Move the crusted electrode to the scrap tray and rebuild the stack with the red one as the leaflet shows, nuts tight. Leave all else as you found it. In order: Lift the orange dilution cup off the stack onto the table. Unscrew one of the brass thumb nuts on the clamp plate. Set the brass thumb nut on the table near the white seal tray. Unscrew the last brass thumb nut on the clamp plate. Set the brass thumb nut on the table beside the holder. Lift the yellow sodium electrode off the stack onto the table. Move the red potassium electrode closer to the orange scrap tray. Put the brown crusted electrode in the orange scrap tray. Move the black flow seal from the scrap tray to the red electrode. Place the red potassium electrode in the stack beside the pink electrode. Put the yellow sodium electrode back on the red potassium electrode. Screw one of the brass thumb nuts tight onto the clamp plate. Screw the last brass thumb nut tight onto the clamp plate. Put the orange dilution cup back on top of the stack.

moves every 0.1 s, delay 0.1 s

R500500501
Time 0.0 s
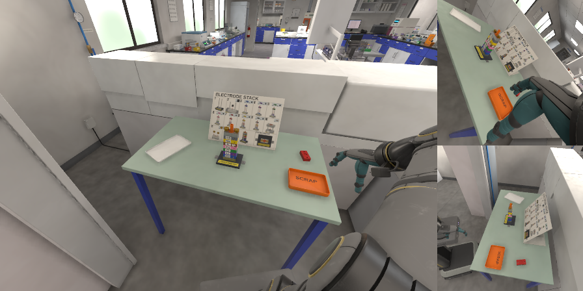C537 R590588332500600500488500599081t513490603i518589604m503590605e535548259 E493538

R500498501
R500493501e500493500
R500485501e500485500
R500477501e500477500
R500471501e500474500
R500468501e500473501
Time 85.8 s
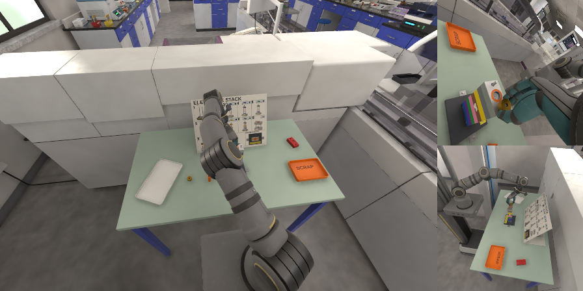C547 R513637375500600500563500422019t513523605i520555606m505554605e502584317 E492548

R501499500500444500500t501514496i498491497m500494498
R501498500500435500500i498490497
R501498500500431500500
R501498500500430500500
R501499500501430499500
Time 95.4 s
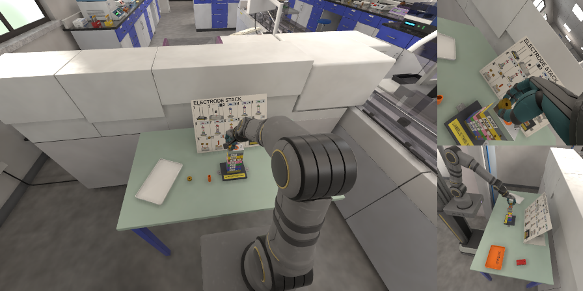C547 R514637376502600500457501590017t514525604i520555606m505553604e534548288 E492548

R499499501501435501500
R499499501501431501500t502512497i499491498
R499499501500431501500t502514496i498491497
R499499500500431500500
R500499500500431500500
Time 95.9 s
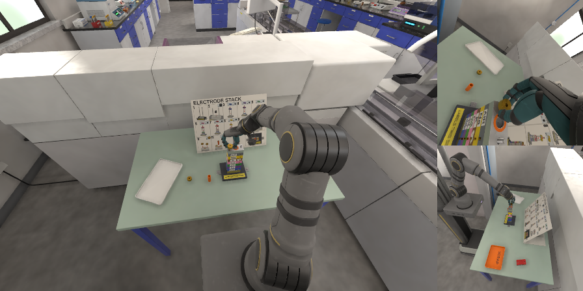C547 R513637376500600501404500527017t513524604i520554605m506553604e541555301 E492548

R500499500500431500500e494542545
R500500500500431500500
R500500499500431499500
R500499499500431499500
R500499499500433498500
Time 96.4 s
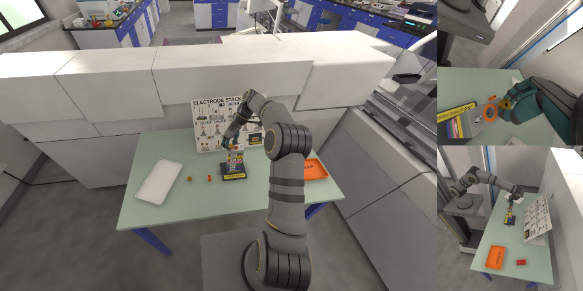C547 R513636376498600501435500424017t514524604i520555605m506553604e537576322 E492548

R500499500500450498500
R500499500500472498500
R501499500
Rt500514495
hold
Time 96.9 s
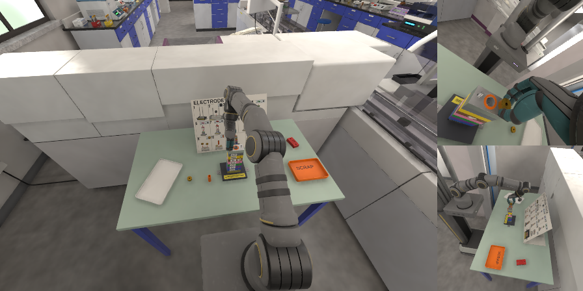C547 R513636376499600500484500401017t514525604i520555605m506553604e531583326 E492548

Rt500512497i499492498m500497500
R501499500500509500500t500505499i500497499m500499500
R501499500500521500500t501499500i500501500m500500499
R501500500500538500500t501499500m500501499
R501500500500552500500t501498500i500502500m500501500
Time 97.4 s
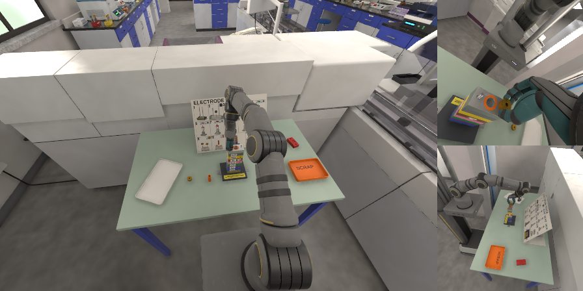C547 R513636376499600500475500403018t513524604i520556605m506554605e532582326 E492548

R501500500500561500500t501498500i500503500m500502500
R501499500500565500500t501498500m500503500
R501499500500566501500t501498500
R501499500500566501500
R502500500500566501500t500499500m500501501
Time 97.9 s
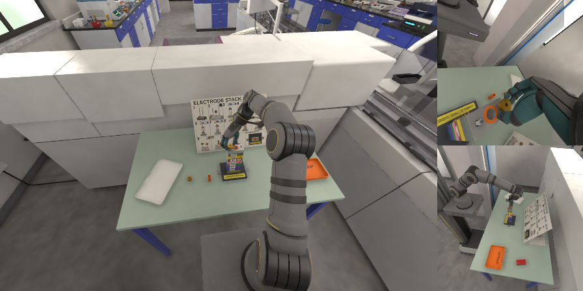C547 R513636376500600501407500464025t514520604i520559605m506557604e542563312 E492548

R502500500500566500500
R502500500500566500500
R502499500500566500500t499500500
R502499499501563500500m500501500
R502500499500560499500
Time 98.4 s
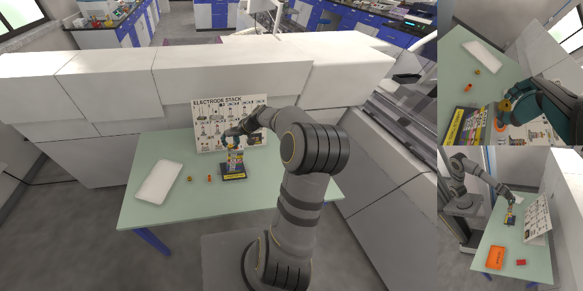C547 R513637376501600500413500549026t514520604i520559605m506558605e540552297 E492548

R501500499500554499500
R500499500501546500500e478493480
R499499500502539500500
R499499500501535500500
R499500500500535499500
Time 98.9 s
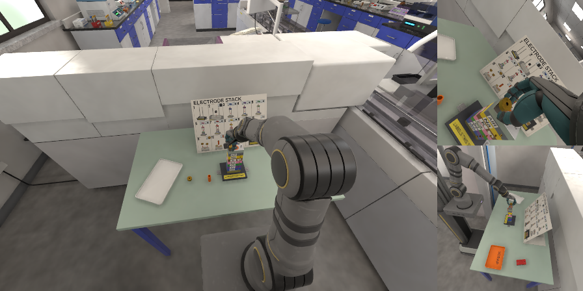C547 R514637375500600499478501598027t513520604i520559605m506559605e529547285 E492548

R500499501500537499500
R500499502501540499500
R501498502501545498500
R501498502501553498500
R501498502500560498500
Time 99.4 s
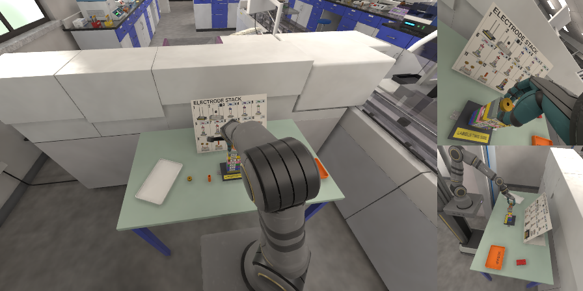C547 R514637375499600499536501593027t513520604i520559605m506559605e515550284 E492548

R500498501500564498500
R500499500500566498500
R499500500500566499500
R499500500500565499500
R499501500499565500500
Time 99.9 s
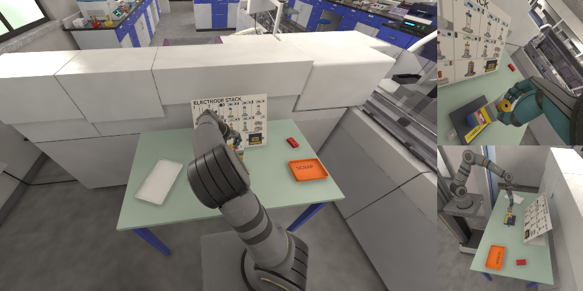C547 R514636376500600500597500524027t513520604i520559605m506559605e497565295 E492548

R500501500499565500500
R500501500499565500500
R500501500498553500500
R500501499498532500500
R501500499
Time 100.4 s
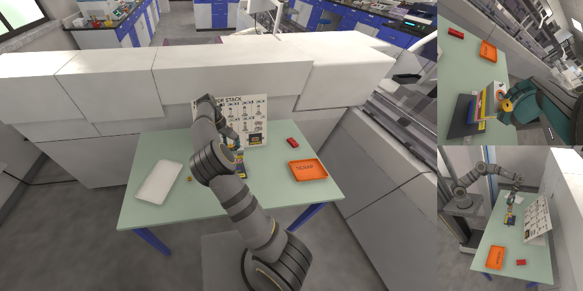C547 R513637376500600500579500439027t513520604i520559605m506559605e499581313 E492548

hold
R501499500500501501500
hold
hold
hold
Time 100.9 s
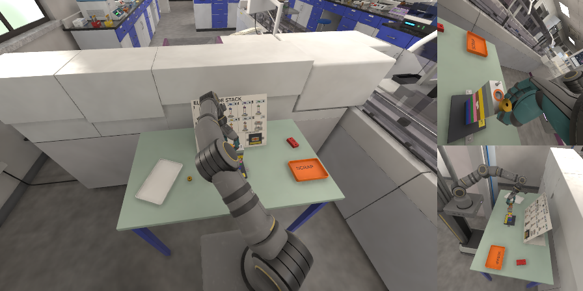C547 R513637375499600499575500434027t513520604i520559605m506559605e500581314 E492548

R501500500500499500500t500505500i500494500m500495500
R501500500500497500500
R501500499500491499500t500505500m500495500
R501499499500483500500t500503499i500498499m500499499
R501499499501469500500t500508498i499497499m499498499
R501499500501454500500t500513496i499495498m499496498
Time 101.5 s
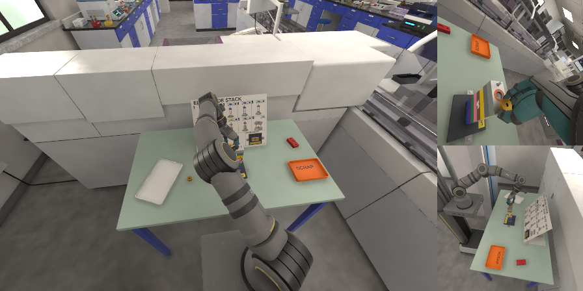C547 R513637375500600499581500441020t513522605i520555606m506555605e498580311 E492548

R501499499500442500500t500514496i499494498
R501499499500436499500m500495498
R502499499500435499500t500514496i499493498m500494498
R502499500500434500500
R502499500500434500500
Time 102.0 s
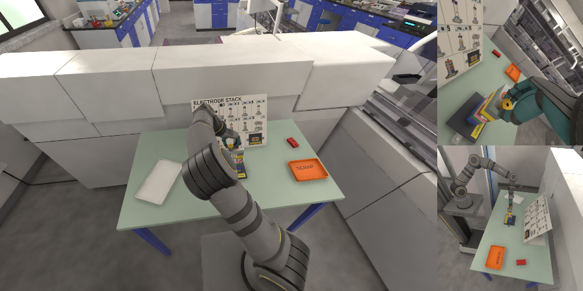C547 R514637375500600500597500526017t514524604i520554605m505554604e499561291 E492548

R502499500500434500500
R502499500500435500500
R501500500500436501500
R501500500500441501500
R501499500501450500500
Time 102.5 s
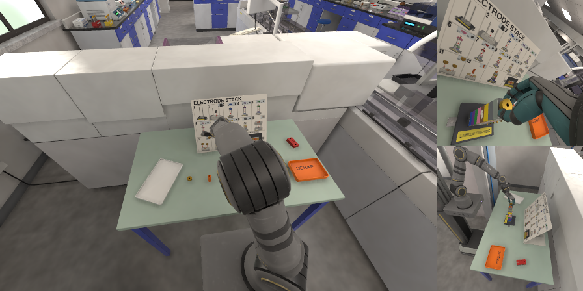C547 R513637376500600499534501594017t514524604i520554605m505554605e519549284 E492548

R502499500501458500500t498514496
R502499501501463500500
R502499501500464500500
R502499501500463501500
R501499502500462501500
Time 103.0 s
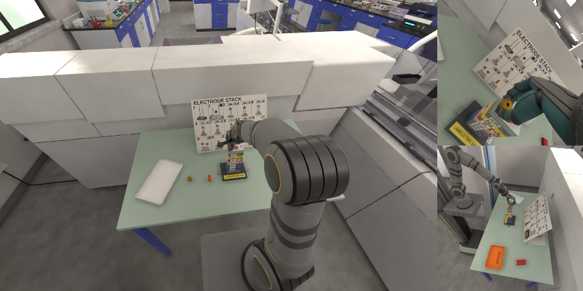C547 R514637375502600499473501596017t513525604i520555605m505555605e532548286 E492548

R501499502500457502500
R500499502500449501500
R500499502500441502500
R500499502500436502500
R500499502500434502500
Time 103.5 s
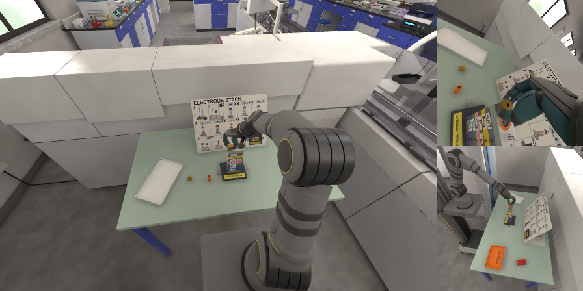C547 R513637376501600500416501555017t512524604i520554605m505554605e539552298 E492548

R500499502500434501500
R500500501500434501500
R500500501500435501500
R499500501500435500500
R499500501500435500500
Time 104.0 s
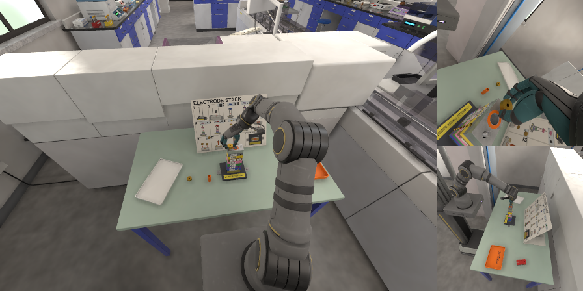C547 R513637376500600501405500470017t512524604i520554605m505554605e541564313 E492548

R499500501499434500500
R499500500499434500500
R499500500499443500500
R499500500499463500500
hold
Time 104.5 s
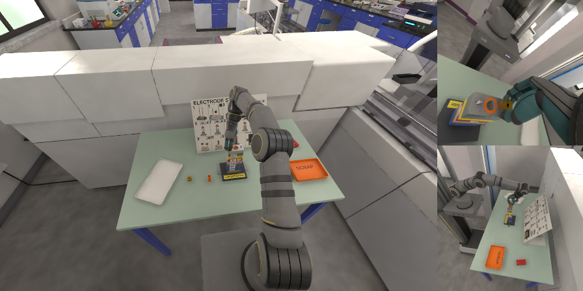C547 R513637376500600501469500405017t512524604i520554605m505555605e533581325 E492548

hold
R499499500500499500500
hold
hold
R499498499
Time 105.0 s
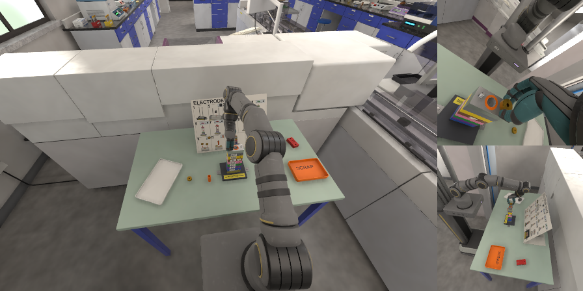C547 R513637376500600500484500401017t512524604i520554605m505555605e531583326 E492548

R499497499500500500500
R499496500
R499495500
R499494500
R500493500
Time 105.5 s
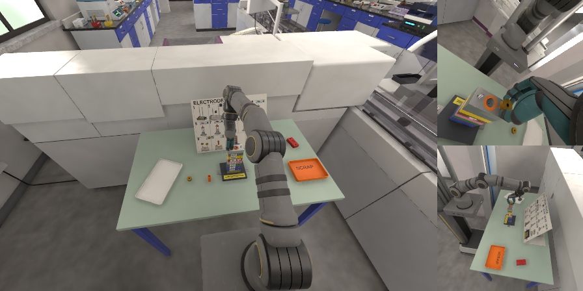C547 R513636376500600500484500401017t512524604i520554605m505555605e531583326 E492548

R500493500t501514496
R500493500
R500493499
R500493499
hold
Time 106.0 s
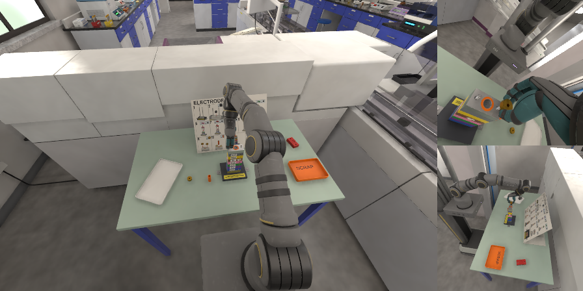C547 R513633375500600500484500401017t512524604i520554605m505555605e531582326 E492548

hold
hold
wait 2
R510492499500507500500
R521486497500516500500
R541486493500531500500t502514496
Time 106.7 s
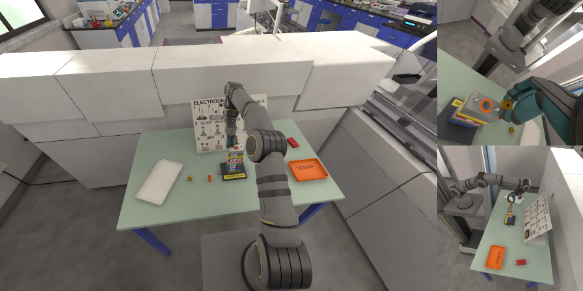C547 R516630375500600500477500403017t512524604i520554605m505555605e533580325 E492548

R556493490500544500500
R564507489500554500500
R562521489500560500500
R553535490500562500500
R545544492500563500500
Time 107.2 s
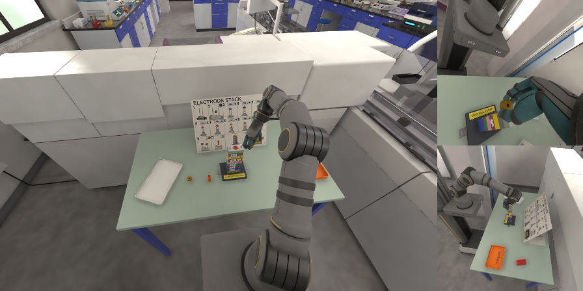C547 R539635371500600500416500446017t512525604i520554605m505555605e550566313 E492548

R536551494500563500500
R529556495500563501500e512489483
R522562496500563500500
R516567497500561500500
R511568498500556500500
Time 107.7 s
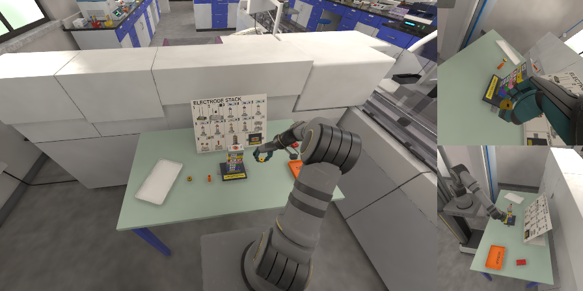C547 R551657369499600500404499528017t512525604i520554605m505555605e556563307 E492548

R507565498501548499500
R504553498500532499500
R501538499500517499500
R499521500
hold
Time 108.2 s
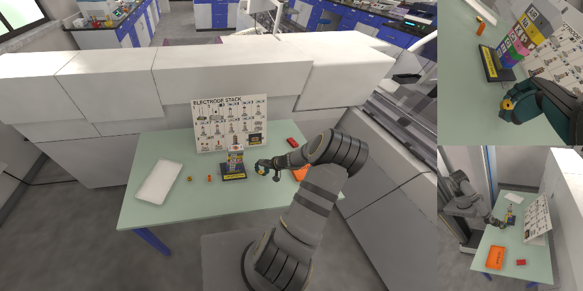C547 R554680368500600499433500574017t512525604i520554605m505555605e563568308 E492548

hold
hold
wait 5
R500499501500501500500
hold
Rt502515495i499494499
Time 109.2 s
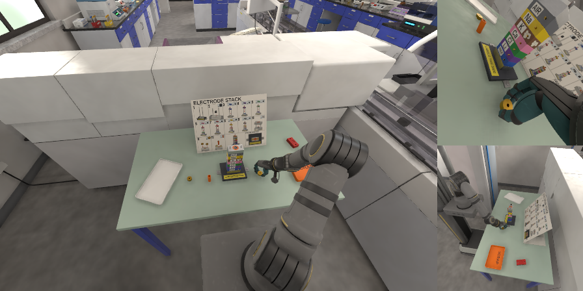C547 R553681369500600500434500575017t512525604i520554605m505555605e564569309 E492548

hold
hold
R500501500
R500503500
R500504500
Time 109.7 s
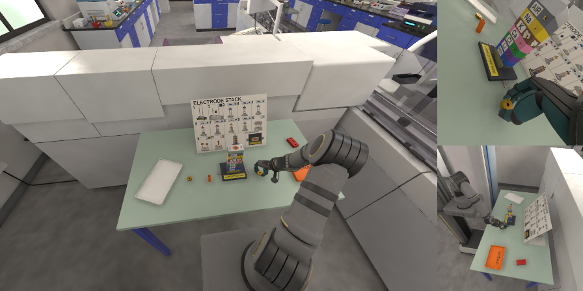C547 R553682369500600500434500575017t513525604i520555606m505555605e564569309 E492548

R500505501501500499500
R500505501
R500506500
R500506500
R500506500
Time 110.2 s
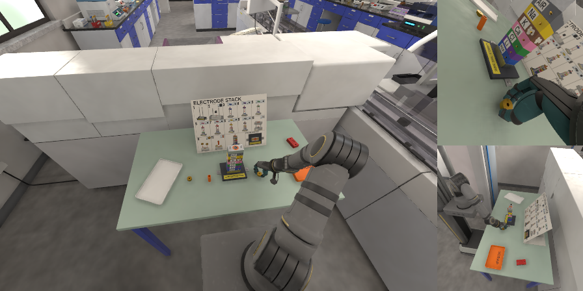C547 R553684369501600501434500575017t513525604i520555606m505555605e565571310 E492548

R500506500
R500506500
R500505500
R500499500
R500499500
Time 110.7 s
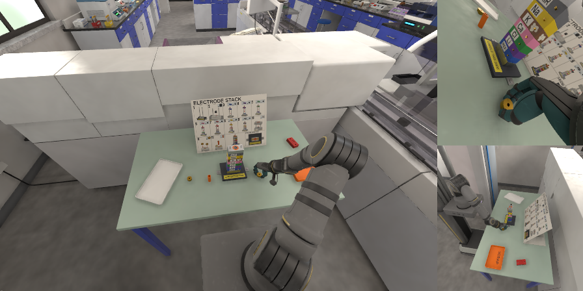C547 R553686369501600501434500575017t513525604i520554606m505555605e567572310 E492548

hold
hold
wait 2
Rt501510497i499494498m500495498
Rt500503499i500498499m500498499
Rt500499500i500501500m500501500
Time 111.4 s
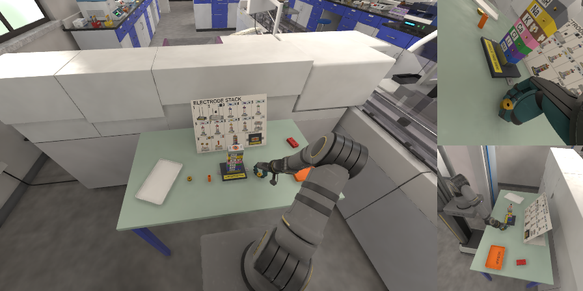C547 R553685369501600501434500575017t513525604i520554605m505555605e566572310 E492548

Rt500499500i500502500
Rt500499500i500502500m500502500
Rt500498500i500503500m500503500
Rt500494500i500506500m500506500
Rt500489500i500511500m500511500
Rt500487500i500512500m500512500
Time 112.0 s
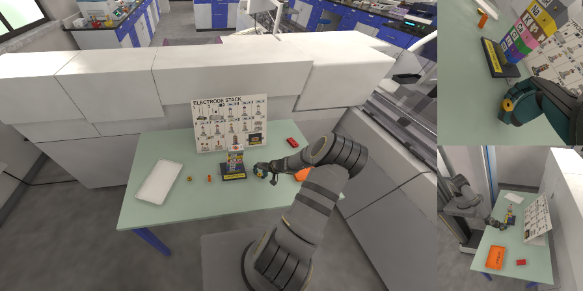C547 R553685369501600501434500575028t512520604i520560606m505561605e566572310 E492548

Rm500508500
hold
hold
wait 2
R500498500
R500486500
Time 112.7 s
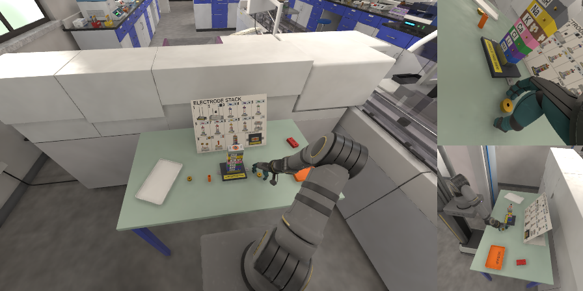C547 R553685369501600501434500575049t512509604i520571605m505570605e566572310 E492548

R499471500500503500500
R497450501500509500500
R494435502499516500500
R489425503499522501500
R483423504499525501500
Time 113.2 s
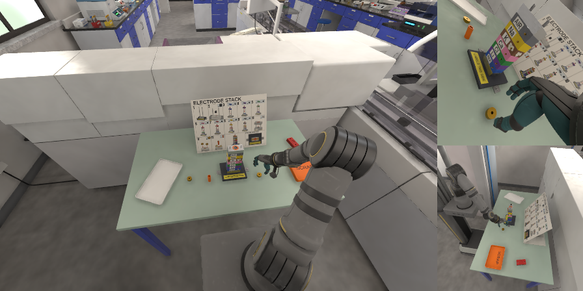C547 R552665369501600500446500584049t512509604i520571605m505570605e555557300 E492548

R474426506500527501500
R466431508500526500500
R457441510500523500500
R450450512500520501500
R445466514500514501500
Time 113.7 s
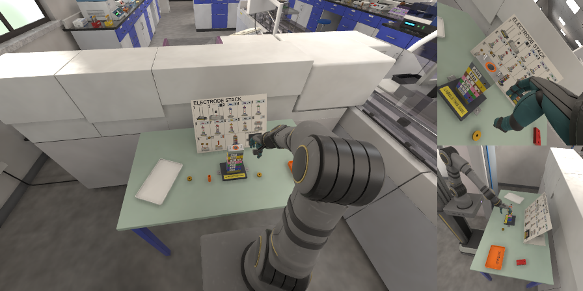C547 R537636372501600500479500598049t512508604i520571605m505570605e538547283 E492548

R443482515500508501500
R454504512
R471525508
R488538504
R496542501
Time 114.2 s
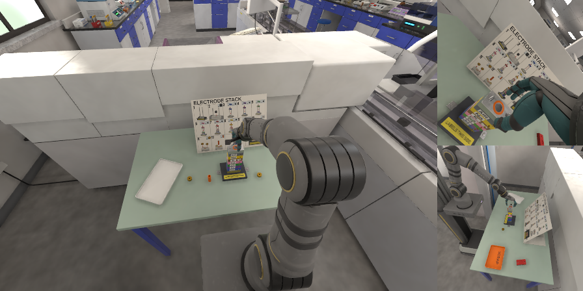C547 R520637377500600500486500599049t512508604i520571605m505570605e534547285 E492548

R500538500
R501534499
R501525500
R500514500
hold
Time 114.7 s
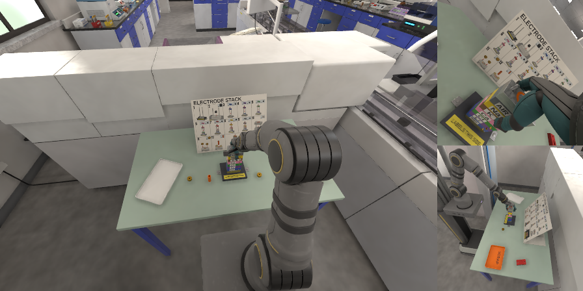C547 R519652377500600500486500599049t512508604i520571605m505570605e533551295 E492548

hold
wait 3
Rt500505500i500497500m500497500
Rt500507500i500495500m500495500
hold
Rt500504500i500495500m500495500
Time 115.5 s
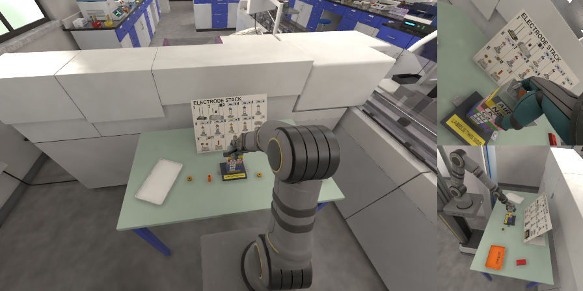C547 R519652377500600500486500599042t512513604i520567606m505567605e533551295 E492548

Rt500504500i500495500m500495500
Ri500495500m500495500
Rt501500500i500494500m500495500
Ri500499500m501500500
Rt501514497i499494498m500495498
Rt502527492i499489497m500490496
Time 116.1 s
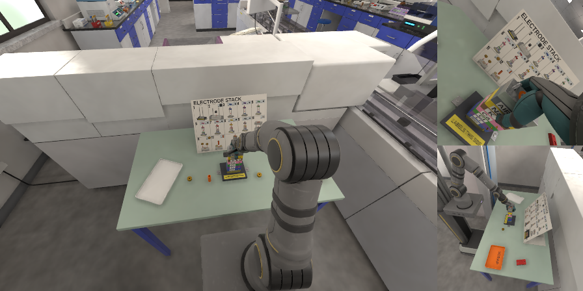C547 R519652377500600500486500599034t513515604i520561606m505562605e533551295 E492548

R501500500500501500500t503534488i498484495m499485494
Rt503532489
R501497501t503532488i498483495m499484494
R501489501
R501479501
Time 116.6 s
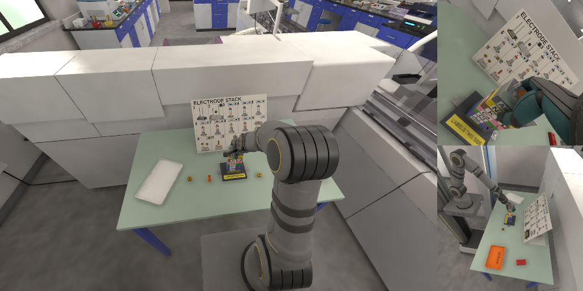C547 R519652376500600500487500599030t513518604i519561605m505561605e533551295 E492548

R501467500
R501460500
R501453501
R505451503
R517458510500497500500
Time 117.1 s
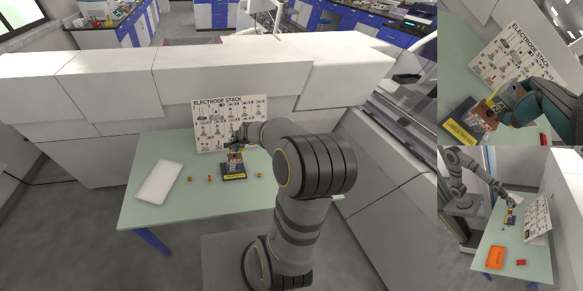C547 R520635377500600500487500599030t513518604i519561605m505561605e533547285 E492548

R533470519500494500500
R547491529500490500500
R555509534500487500500
R555530533500484500500
R549545529501483500500
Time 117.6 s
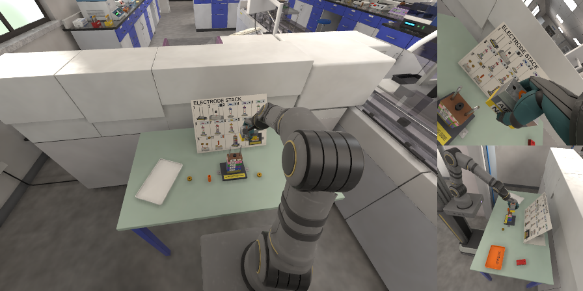C547 R538632388500600499472501596030t513518604i519561605m505561605e540550294 E492548

R539559523501483500500
R530566518501483500500
R522572512501483500500
R515573508501484500500
R509572505501486500500
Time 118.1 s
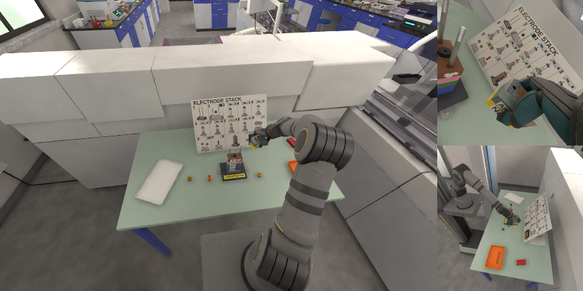C547 R550656395500600500451500587030t513518604i519561605m505561605e553563309 E492548

R505566503500488500500
R502553501500492500500e514537518
R500537500
R499519499
hold
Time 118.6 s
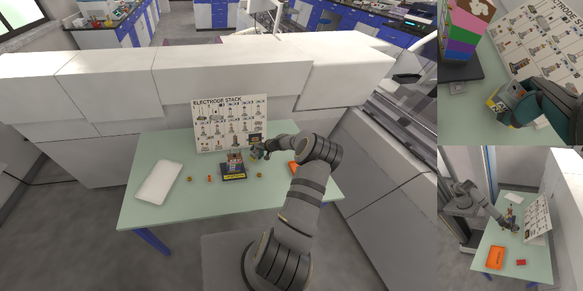C547 R552680396500600500440500580030t513518604i519561605m505561605e563581318 E492548

Rt502532488m500485495
R500499500
hold
hold
hold
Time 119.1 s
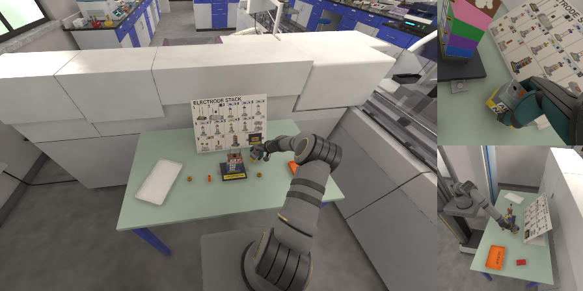C547 R552681396500600500440500580030t512518604i519561605m505561605e563582319 E492548

R500500500
R500501500
R500503500
R500503500
R500504500
R500505500
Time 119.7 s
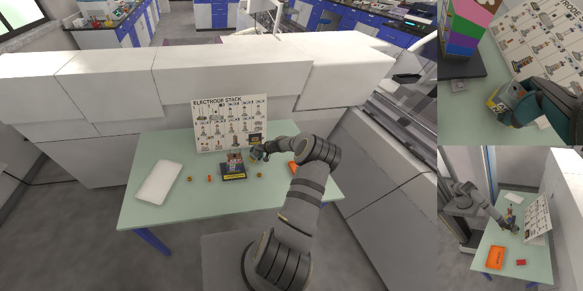C547 R552683396500600500440500580030t511518604i519561605m505561605e563583319 E492548

R500505499
R500505500
R500505500
R500506500
R500506500
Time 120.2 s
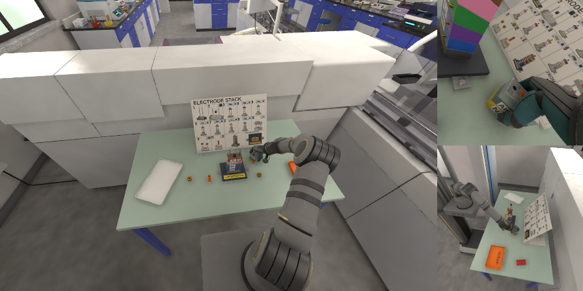C547 R552685396500600500440500580030t511518604i519561605m505561605e564585320 E492548

R500499500
hold
hold
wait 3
Rt502519495i500491498m500491497
R500498500t500502500i500499500m500499500
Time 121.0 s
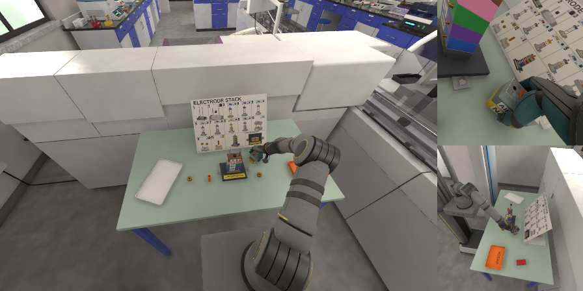C547 R552685396500600500440500580030t511518604i519561605m505561605e564585320 E492548

Rt500499500i500501500m500501500
R500495500t500499500i499502500m500501500
R500485500t500499500i500502500m500502500
R500473500t500498500i500502500m500502500
R500461499500499500500t501491499i500507500m500508500
